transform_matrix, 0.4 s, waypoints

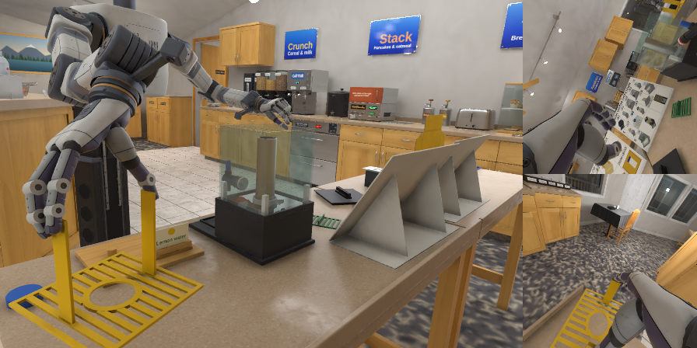R 683 -644 1032, 31 -2 -95, -6 -100 0, 96, tips 15 -20 118, 22 116 119, 5 115 121, -12 108 121, -28 105 102. L 517 323 1062, 77 0 -64, -49 64 -59, 28, tips 15 -25 124, 23 -68 125, 6 -68 125, -10 -40 66, -21 -39 59. Camera 1012 -919 1174, -42 88 -23, 90 44 4
right matrix: 0.948 -0.059 0.313 0.683 -0.056 -0.998 -0.018 -0.644 0.314 0.000 -0.950 1.032; gripper: 0.096; thumb: 0.015 -0.020 0.118; index: 0.022 0.116 0.119; middle: 0.005 0.115 0.121; ring: -0.012 0.108 0.121; little: -0.028 0.105 0.102
left matrix: -0.410 -0.493 0.768 0.517 -0.767 0.641 0.002 0.323 -0.493 -0.588 -0.641 1.062; gripper: 0.028; thumb: 0.015 -0.025 0.124; index: 0.023 -0.068 0.125; middle: 0.006 -0.068 0.125; ring: -0.010 -0.040 0.066; little: -0.021 -0.039 0.059

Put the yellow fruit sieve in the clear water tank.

right matrix: 0.948 -0.059 0.313 0.683 -0.056 -0.998 -0.018 -0.644 0.314 0.000 -0.949 1.069; thumb: 0.013 -0.013 0.120; index: 0.021 0.101 0.124; middle: 0.005 0.107 0.123
left matrix: -0.409 -0.493 0.768 0.518 -0.768 0.641 0.002 0.323 -0.493 -0.589 -0.641 1.098; thumb: 0.015 -0.024 0.124; little: -0.022 -0.040 0.059
